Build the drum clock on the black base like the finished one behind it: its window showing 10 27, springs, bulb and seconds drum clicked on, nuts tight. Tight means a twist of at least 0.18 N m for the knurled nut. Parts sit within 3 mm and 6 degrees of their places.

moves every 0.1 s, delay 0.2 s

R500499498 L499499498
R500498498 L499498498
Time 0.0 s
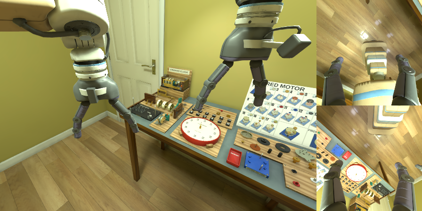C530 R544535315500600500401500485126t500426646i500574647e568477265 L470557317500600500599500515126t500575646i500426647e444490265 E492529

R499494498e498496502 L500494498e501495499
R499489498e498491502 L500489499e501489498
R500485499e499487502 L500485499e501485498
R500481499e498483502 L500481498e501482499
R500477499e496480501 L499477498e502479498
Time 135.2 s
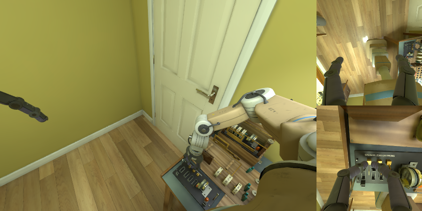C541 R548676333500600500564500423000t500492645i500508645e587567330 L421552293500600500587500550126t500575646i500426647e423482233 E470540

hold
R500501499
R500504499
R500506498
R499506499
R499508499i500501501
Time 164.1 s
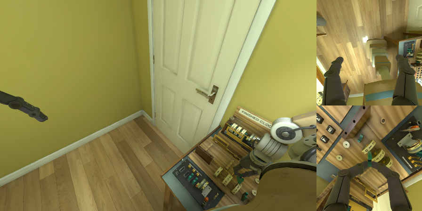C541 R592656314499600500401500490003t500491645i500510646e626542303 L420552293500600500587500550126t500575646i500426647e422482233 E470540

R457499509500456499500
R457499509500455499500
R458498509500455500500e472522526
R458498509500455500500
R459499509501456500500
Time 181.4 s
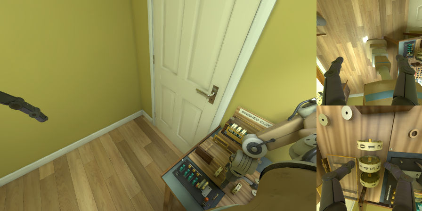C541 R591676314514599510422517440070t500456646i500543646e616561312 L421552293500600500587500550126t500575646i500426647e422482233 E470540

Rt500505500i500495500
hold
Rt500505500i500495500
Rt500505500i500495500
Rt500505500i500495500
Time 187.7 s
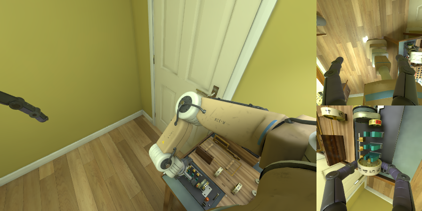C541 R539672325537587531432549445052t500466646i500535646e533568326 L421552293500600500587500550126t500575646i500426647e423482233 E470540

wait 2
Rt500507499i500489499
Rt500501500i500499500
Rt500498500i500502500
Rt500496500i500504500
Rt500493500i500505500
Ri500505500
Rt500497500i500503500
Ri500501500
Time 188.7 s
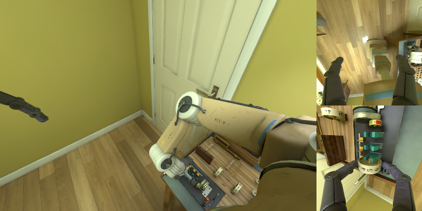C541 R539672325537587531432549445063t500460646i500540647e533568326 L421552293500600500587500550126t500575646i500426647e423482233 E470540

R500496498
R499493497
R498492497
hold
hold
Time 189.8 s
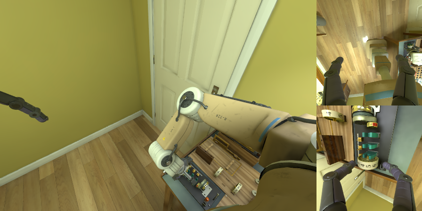C541 R535667322530592525429539441066t500458646i500541647e536562329 L421552293500600500587500550126t500575646i500426647e423482233 E470540

R489500490494500507500
R499505498498500502500
R505505503501500498500
R507502504503500496500
R508501505504500495500
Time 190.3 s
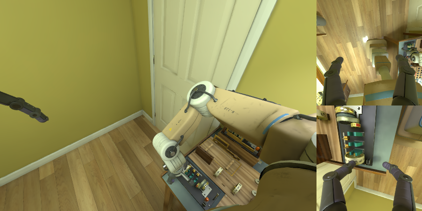C541 R530668318522596518427529438067t500458646i500541647e542563332 L421553293500600500587500550126t500575646i500426647e423482233 E470540

R508502505504500495500
R508503505504500495500
R508504505505500495500
R508505505505500495500
R507506504504500496500
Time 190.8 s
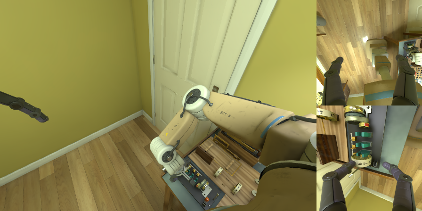C541 R534669321530592525429539441067t500457646i500541647e537566329 L421553293500600500587500550126t500575646i500426647e423482233 E470540

R506507504504500495500
R506507504504500495500t500501501
R504503502
R502499500
R503496501501500500500
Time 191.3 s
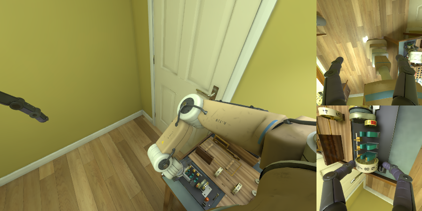C541 R538673324537588531433548444066t500458647i500541647e534571326 L421553293500600500587500550126t500575646i500426647e423482233 E470540

R505494503t500500499
R504495502
hold
hold
R500487499
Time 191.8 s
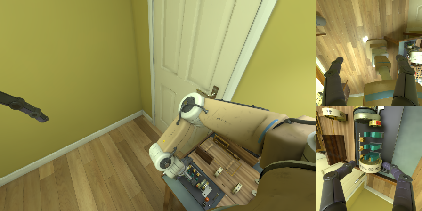C541 R539672325537587531433548444066t500458646i500541647e535570327 L421553293500600500587500550126t500575646i500426647e423482233 E470540

R502474499
R511468499498500503500
R523469499495500505500t500498500i500502500
R540481499492501509500e562472524
R553494499490502512500t500498500
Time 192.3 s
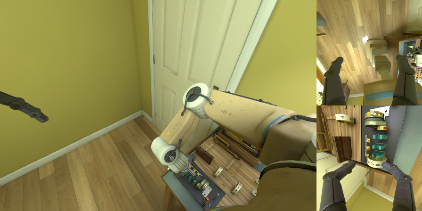C541 R544660325533590528431544442067t500458646i500541647e544560333 L421553293500600500587500550126t500575646i500426647e423482233 E470540

R561501498488502514500
R562504498488501515500
R559505497488501515500e623488452
R552504498490501514500e595492442
R540507499493501510500e558497455
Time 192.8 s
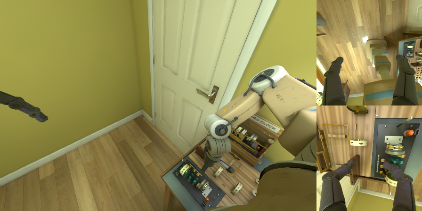C541 R572661324510599508422513438070t500456646i500543647e601550327 L421552293500600500587500550126t500575646i500426647e422482233 E470540

R522510500496500506500e523502478
R510507500
R503502499
hold
hold
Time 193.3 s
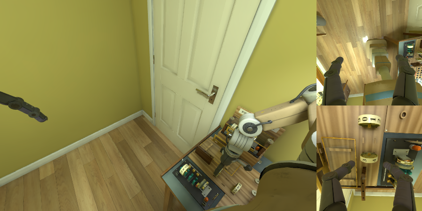C541 R583665324500600500421500438070t500456646i500543647e616550315 L420552293500600500587500550126t500575646i500426647e422482233 E470540

hold
hold
R500509499
R500521499e490515507
R499526499
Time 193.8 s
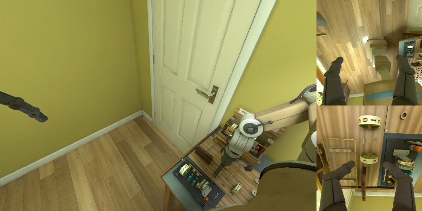C541 R584668324500600500421500438070t500456646i500543647e616551316 L421552293500600500587500550126t500575646i500426647e422482234 E470540

R500523498
R500513498
R500504498500501500500
hold
Rt500505500i500495500
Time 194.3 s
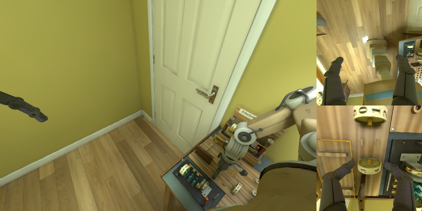C541 R584676324500600500421500439070t500456646i500543647e611557319 L421552293500600500587500550126t500575646i500426647e422482233 E470540

hold
Rt500505500i500495500
Rt500505500i500495500
Rt500505500i500495500
Rt500505500i500495500
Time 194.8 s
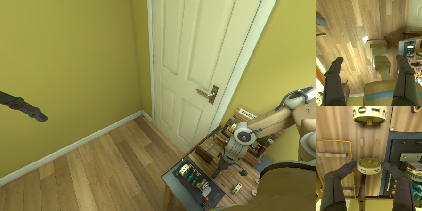C541 R584676324500600500421500439059t500462646i500538647e611557319 L421552293500600500587500550126t500575646i500426647e422482233 E470540

Rt500501500i500499500
Rt500505499i500491498
Rt500510498i500484497
Rt500514497i500479495
Ri500480496
Rt500515497i500479495
hold
Rt500514497
hold
R499496498
R500483498
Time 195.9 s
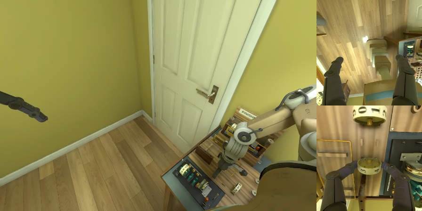C541 R584676324500600500421500439052t500466646i500534646e611557319 L421552293500600500587500550126t500575646i500426647e422482233 E470540

R500473499
R499480499
R499492499
hold
R500498499
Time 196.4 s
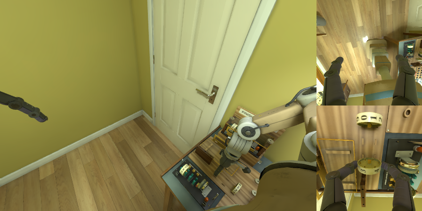C541 R584668324500600500421500439052t500466646i500534646e615553316 L421552293500600500587500550126t500575646i500426647e422482234 E470540

hold
R498498499 B499499500
R495498500 B498498499
R492499501500499500500 B496496498
R489499502 B494494497
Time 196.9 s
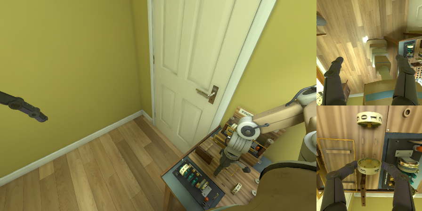C541 R583668324500600500421500439052t500466646i500534646e615553316 L421552293500600500587500550126t500575646i500426647e422482233 E470540

R487499504 B493492496
R486498505501499500500 B492491496
R483498505 B490490496
R481498505500499500500 B489490495
R481498505500499500500 B489489495
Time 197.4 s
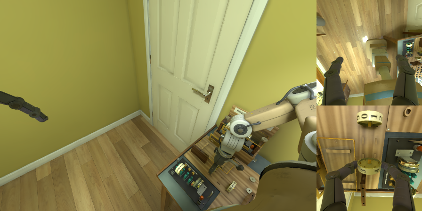C541 R575668327500600500422500438052t500466646i500534646e609555321 L421552293500600500587500550126t500575646i500426647e422482233 E470540

R479498505500499500500 B489489494
R480499505500499500500 B489489495
R482499505500499500500 B490489495
R483498504500499500500 B491490495
R484498504500499500500 B491491496
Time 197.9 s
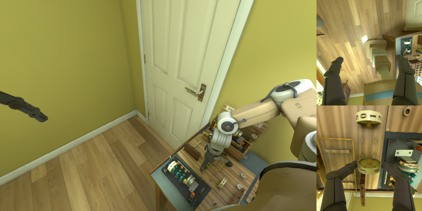C541 R565668330500600500423500436052t500466646i500534646e602557326 L421552293500600500587500550126t500575646i500426647e422482233 E470540

R486498503 B492492497
R489498501 B494493497
R492498501501499500500 B496495497
R494499501 B497497498
hold
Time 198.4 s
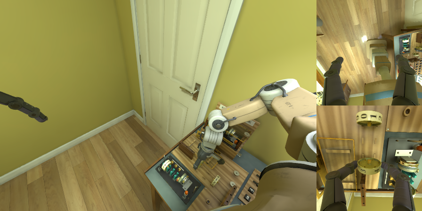C541 R559668332500600500424500435052t500466646i500534646e597558329 L421552293500600500587500550126t500575646i500426647e422482233 E470540

R499498498
hold
hold
hold
R499488498501500500500
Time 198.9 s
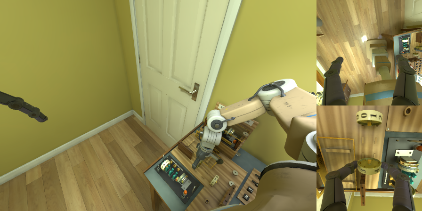C541 R558668332500600500424500435052t500466646i500534646e597559329 L421552293500600500587500550126t500575646i500426647e422482233 E470540

R494479497502500499500
R481481495507501497500
R466489491513501494500
R453494488518501492500
R445496486521501491500e395525513
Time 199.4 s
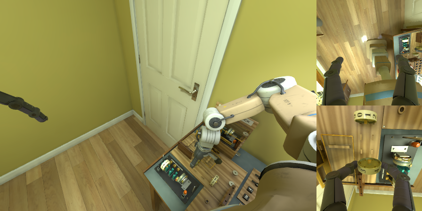C541 R548662330506599514424514437052t500466646i500534646e589558332 L420552293500600500587500550126t500575646i500426647e422482233 E470540

R445497486521501492500e384522497
R448497486520501493500e378508479
R458498489518501494500e392496467
R471500494514501496500e428498467
R482502495509501498500e460502475
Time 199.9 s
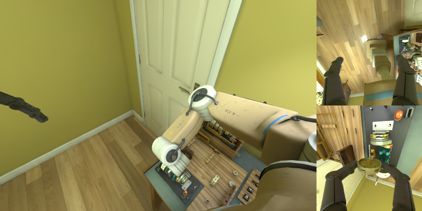C541 R525661325517588544426541446052t500466646i500534646e533565327 L421552293500600500587500550126t500575646i500426647e423482233 E470540

R493502497e483502487
hold
hold
hold
hold
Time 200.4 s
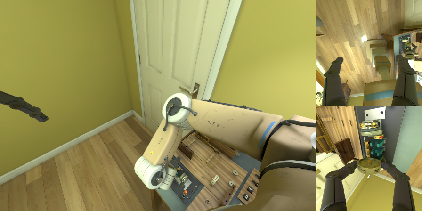C541 R520662325519584551427546450052t500466646i500534646e522566320 L421552293500600500587500550126t500575646i500426647e423482233 E470540

hold
R502498499
hold
hold
hold
R501499499500501500500
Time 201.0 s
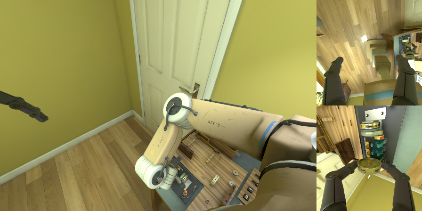C541 R520662325519584551427546450052t500466646i500534646e523566321 L421552293500600500587500550126t500575646i500426647e423482233 E470540

R501501498500502500500
R501503497e496499497
R501503497e495499497
R501503498e498501498
R502504498e498501498
R502504498
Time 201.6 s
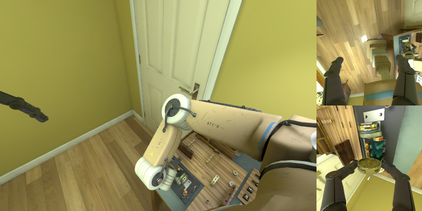C541 R521663324520584550426546452052t500466646i500534646e521566320 L421552293500600500587500550126t500575646i500426647e423482233 E470540

R500503500496501496500
R498502502491501492500
R497502503489500491500
R496502504489500491500
R496502504490500491500
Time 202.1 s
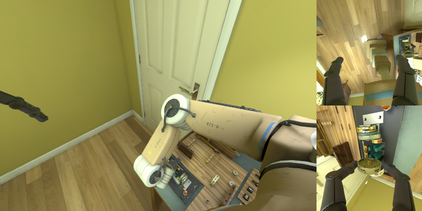C541 R521666325528587542430548447052t500466646i500534646e522565320 L421552293500600500587500550126t500575646i500426647e423482234 E470540

R498503501493500494500
R500504499
R501504499
R501504500
R501505500
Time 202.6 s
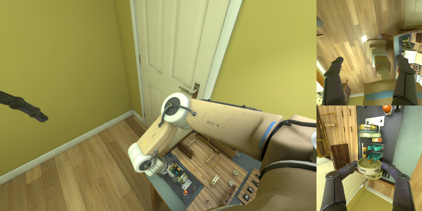C541 R520668326536587532434548442052t500466646i500534646e521566320 L421552293500600500587500550126t500575646i500426647e423482233 E470540

R501505499
R501504499
R500504499
hold
R501500499
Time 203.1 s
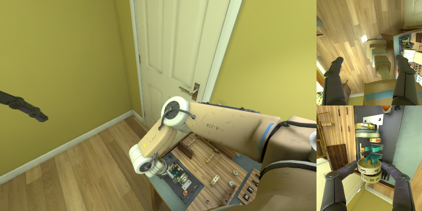C541 R520672326536587533434548442052t500466646i500534646e521568318 L421552293500600500587500550126t500575646i500426647e423482233 E470540

hold
hold
R500499499
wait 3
Rt500507499i500489499
Rt500501500i500499500
Rt500498500i500502500
Rt500496500i500504500
Rt500494500i500505500
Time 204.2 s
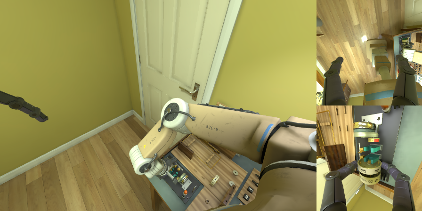C541 R519672326536588533434548442056t500464646i500537647e521568318 L421552293500600500587500550126t500575646i500426647e423482233 E470540

Rt500494500i500505500
Rt500497500i500503500
Ri500501500
R500496499
R499493498
